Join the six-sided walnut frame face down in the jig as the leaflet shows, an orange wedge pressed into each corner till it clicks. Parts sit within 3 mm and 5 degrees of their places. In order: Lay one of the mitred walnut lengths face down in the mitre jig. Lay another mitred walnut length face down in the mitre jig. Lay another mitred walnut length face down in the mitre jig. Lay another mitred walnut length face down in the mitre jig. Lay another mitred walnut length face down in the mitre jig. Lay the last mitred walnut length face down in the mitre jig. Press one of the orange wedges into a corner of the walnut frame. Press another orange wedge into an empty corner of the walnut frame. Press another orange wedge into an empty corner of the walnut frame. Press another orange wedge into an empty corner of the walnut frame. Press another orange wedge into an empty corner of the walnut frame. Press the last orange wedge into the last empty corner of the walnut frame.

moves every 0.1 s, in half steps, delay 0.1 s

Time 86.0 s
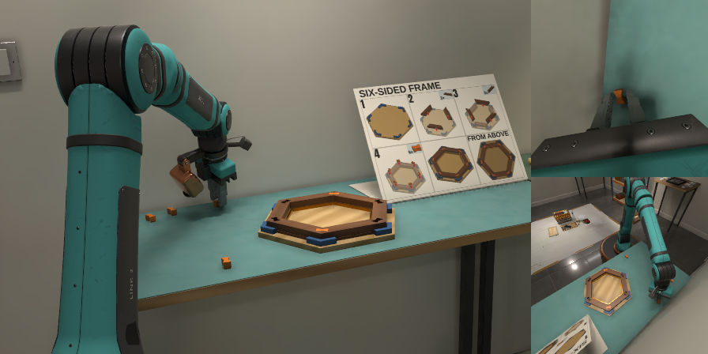C515 R462610608498595532562526426025

hold
hold
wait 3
R498476499
R501454496
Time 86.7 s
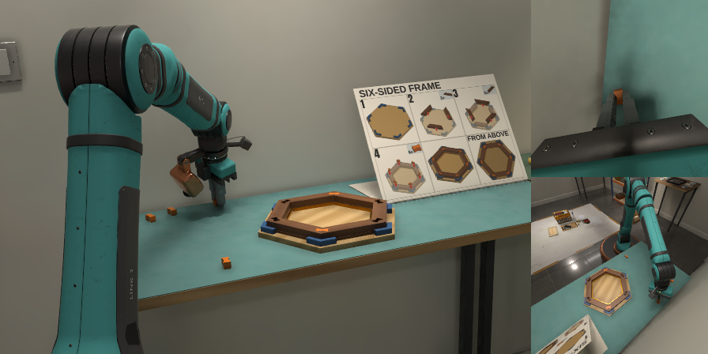C515 R462610608498595532562526426013

R516430487500498500500
R538418474500496500500
R565432458500494500500
R588454444500492500500
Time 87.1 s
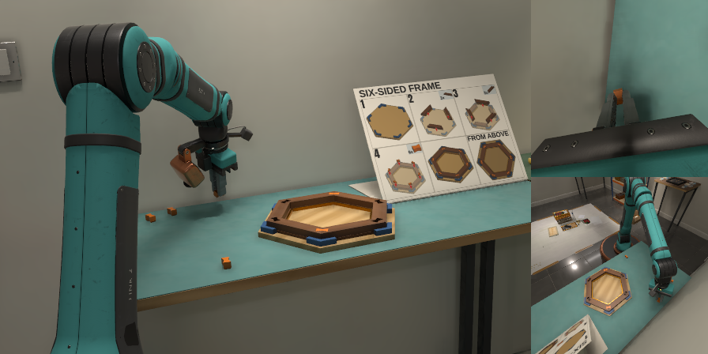C515 R463603607498595532563526427013

R604476432501490498500
R615488425501488499500
R620496422499488499500
R621496422499490499500
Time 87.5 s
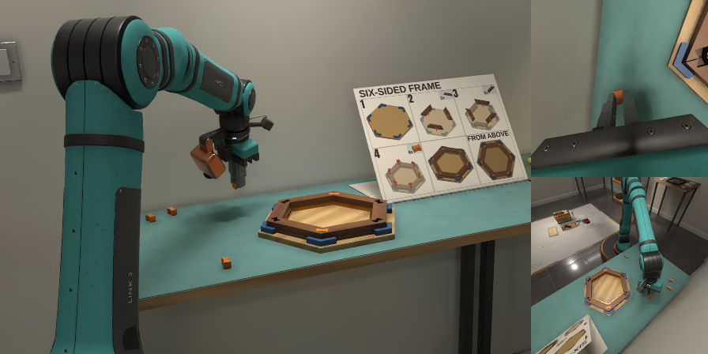C515 R477597598496595532566527430013

R615500425499490499500
R603504431499492499500
R583510445500492500500
R561514459
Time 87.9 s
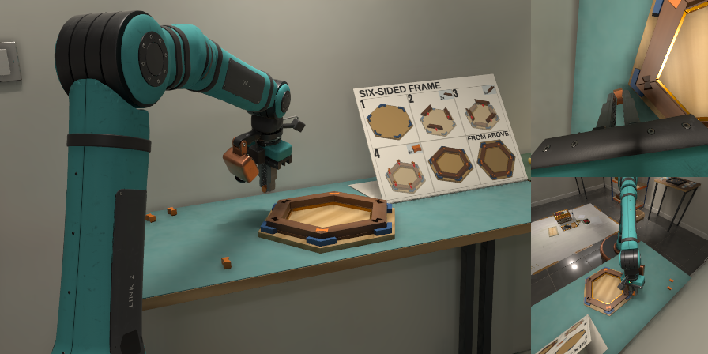C515 R495598587494595531570526434013

R536512475
hold
hold
hold
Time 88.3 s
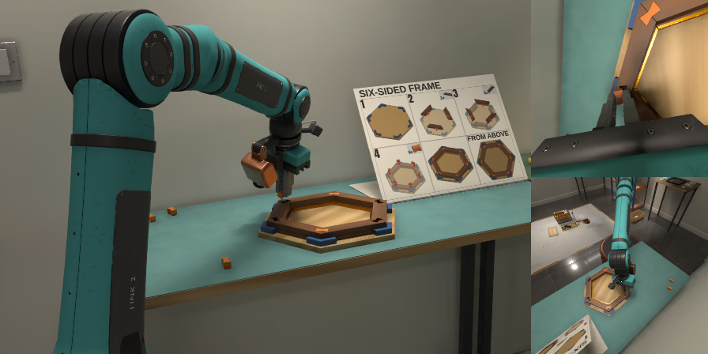C515 R503600582493595531572526435013

hold
hold
R499498499495500494500
R499498499486498488500
R499500499478498479500
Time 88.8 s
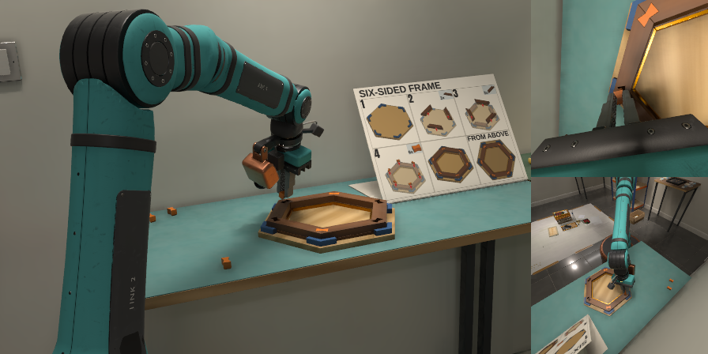C515 R503600582494595531572526435013

R500502497472498474500
R500502497468498473500
R500502497468498473500
R499502499472498477500
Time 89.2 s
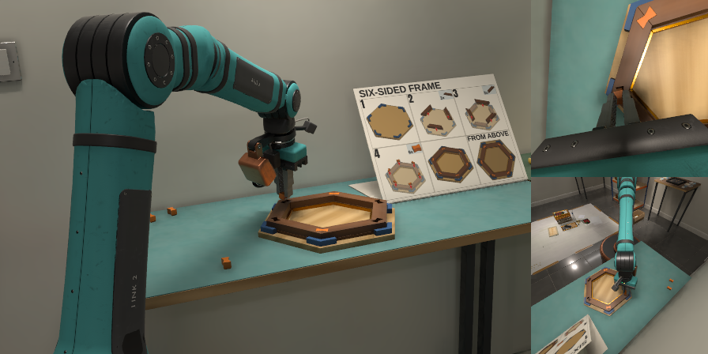C515 R503600582504598519574510434013

R497506497
R497508497
R497510497
R499508498
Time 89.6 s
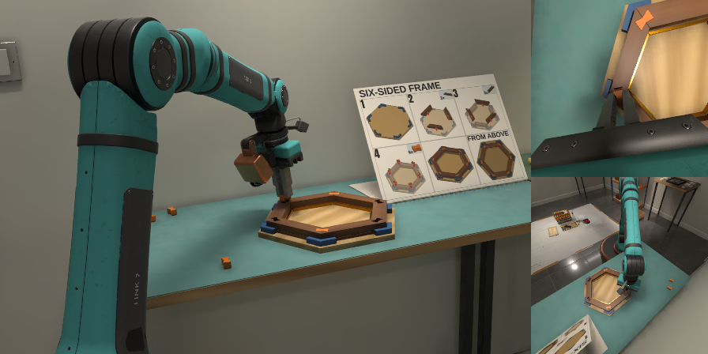C515 R503602582513599507575495434013

R499508498
R499506498
hold
hold
